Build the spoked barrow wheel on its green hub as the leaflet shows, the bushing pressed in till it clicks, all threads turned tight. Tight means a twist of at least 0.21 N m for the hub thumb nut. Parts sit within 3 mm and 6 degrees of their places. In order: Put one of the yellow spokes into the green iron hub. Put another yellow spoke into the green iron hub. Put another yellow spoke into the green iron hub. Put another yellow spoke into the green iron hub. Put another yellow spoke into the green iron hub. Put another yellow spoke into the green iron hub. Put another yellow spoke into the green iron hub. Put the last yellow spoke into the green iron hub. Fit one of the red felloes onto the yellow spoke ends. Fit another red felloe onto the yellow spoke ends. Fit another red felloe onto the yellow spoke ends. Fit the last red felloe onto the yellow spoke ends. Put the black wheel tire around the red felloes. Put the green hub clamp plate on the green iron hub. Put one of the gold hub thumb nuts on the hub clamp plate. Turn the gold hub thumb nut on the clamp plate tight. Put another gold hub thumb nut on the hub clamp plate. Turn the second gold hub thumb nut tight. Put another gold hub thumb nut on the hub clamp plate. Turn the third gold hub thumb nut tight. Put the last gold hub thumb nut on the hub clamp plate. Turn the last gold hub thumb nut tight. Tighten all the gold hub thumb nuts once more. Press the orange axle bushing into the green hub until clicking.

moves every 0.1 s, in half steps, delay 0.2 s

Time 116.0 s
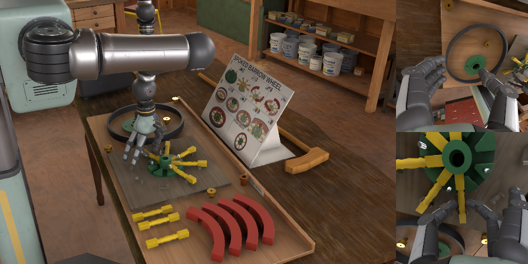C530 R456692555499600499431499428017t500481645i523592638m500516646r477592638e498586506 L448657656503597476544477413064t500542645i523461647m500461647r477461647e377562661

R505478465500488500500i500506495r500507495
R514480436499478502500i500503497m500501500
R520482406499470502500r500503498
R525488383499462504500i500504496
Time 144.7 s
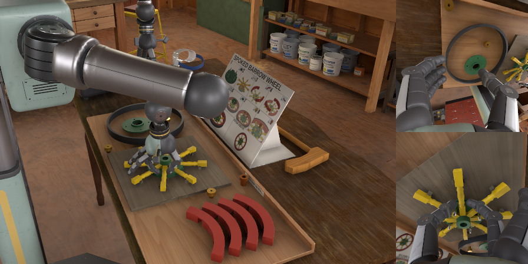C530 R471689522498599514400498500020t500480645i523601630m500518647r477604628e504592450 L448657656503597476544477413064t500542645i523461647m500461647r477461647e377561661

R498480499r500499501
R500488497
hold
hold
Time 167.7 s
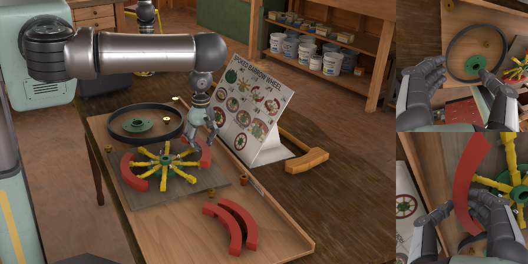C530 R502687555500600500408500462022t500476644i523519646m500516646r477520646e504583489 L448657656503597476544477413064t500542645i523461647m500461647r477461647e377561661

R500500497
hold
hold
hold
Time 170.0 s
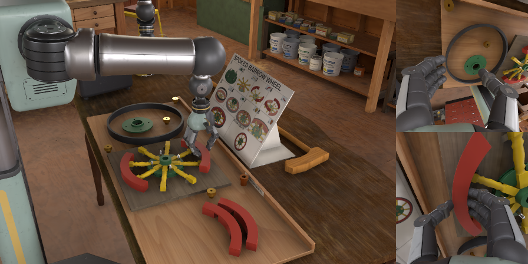C530 R501692555499600499408499462022t500476644i523519646m500516646r477520646e503586491 L448657656503597476544477413064t500542645i523461647m500461647r477461647e377561661

R498508496
R498506499
R498502499
hold
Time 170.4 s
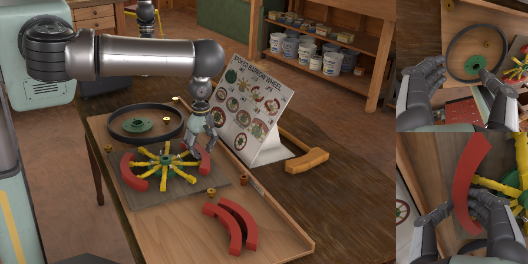C530 R501695555499600499408499462022t500476644i523519646m500516646r477520646e503587491 L448657656503597476544477413064t500542645i523461647m500461647r477461647e377561661

R498498496
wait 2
Rt500518493i500489496m500490496r500490496
R500496497t500506498i500496499m500496499r500496499
R500494497t500499500i500501500m500501500r500501500
R498490499
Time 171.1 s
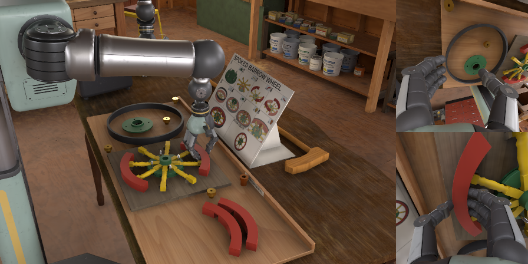C530 R501695555499600499408499462023t500475644i523520646m500516646r477520646e503587491 L448657656503597476544477413064t500542645i523461647m500461647r477461647e377561661

R498486499i500501500m500501500r500501500
R500480497t500500499i500501500m500501500r500501500
R500474497t500498500i500503500m500503500r500503500
R499470494t500497500i500503500m500503500r500503500
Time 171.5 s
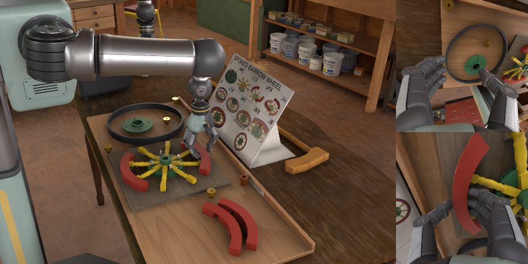C530 R501692555499600499408499462027t500474645i523522647m500518647r477522646e504586490 L448657656503597476544477413064t500542645i523461647m500461647r477461647e377561661

R502472484i500504500m500506500r500503500
R506478467t500499501i500503500m500507500r500503501
R511480439
R519480415
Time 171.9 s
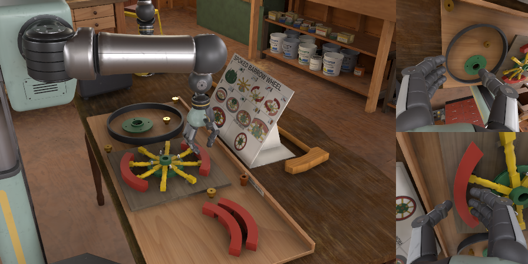C530 R502687552499600499408499462034t500471645i523525647m500523647r477525646e505583486 L448657656503597476544477413064t500542645i523461647m500461647r477461647e377561661

R525488393r500501500e509480404
R527496379
R528498375
R526500376
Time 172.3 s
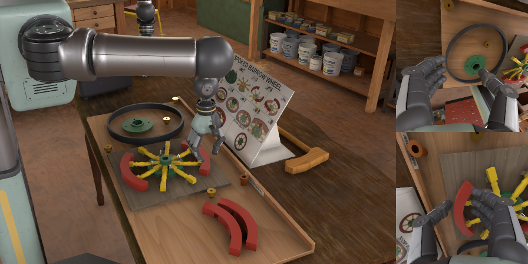C530 R507684530500600500408500462037t500472645i523526647m500526647r477526647e507579465 L448657656503597476544477413064t500542645i523461647m500461647r477461647e377561661

R526500376
R528498378
R528498378e468490404
R529500376e457488406
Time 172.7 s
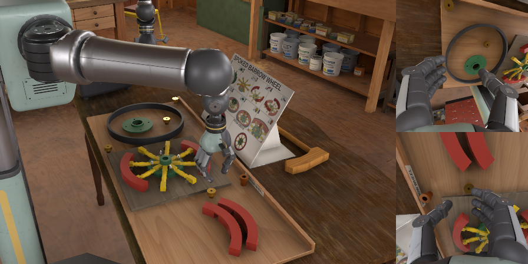C530 R514684504500600500408500461037t500472645i523526647m500527647r477526647e503578440 L448657656503597476544477413064t500542645i523461647m500461647r477461647e377561661

R528500378e458494411
R528500380e453498420
R523508391e457502436
R519514411
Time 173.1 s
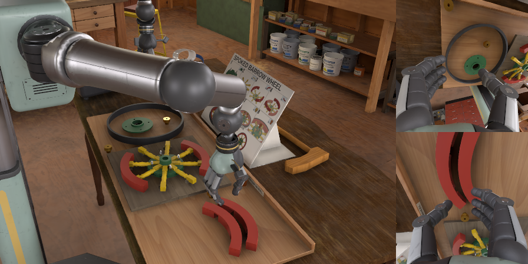C530 R521684477500600500408500461037t500472645i523526647m500527647r477526647e493576420 L448657656503597476544477413064t500542645i523461647m500461647r477461647e377561661

R515520437
R508520464500500500500
R503514485
hold
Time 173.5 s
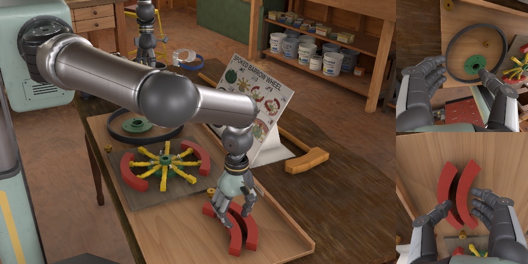C530 R525688463500600500408500461037t500472645i523526647m500527647r477526647e487577412 L448657656503597476544477413064t500542645i523461647m500461647r477461647e377561661

R497500500
hold
hold
hold
R489508522
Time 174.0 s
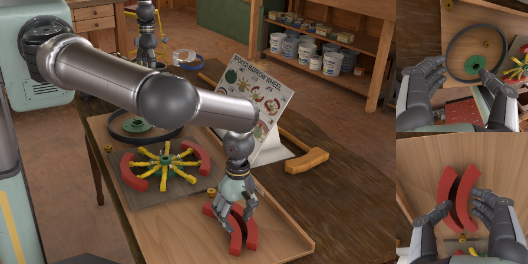C530 R525689462500600500408500461037t500472645i523526647m500527647r477526647e487578412 L448657656503597476544477413064t500542645i523461647m500461647r477461647e377561661

R482516543500498500500
R483520542
R488524528
R491526513
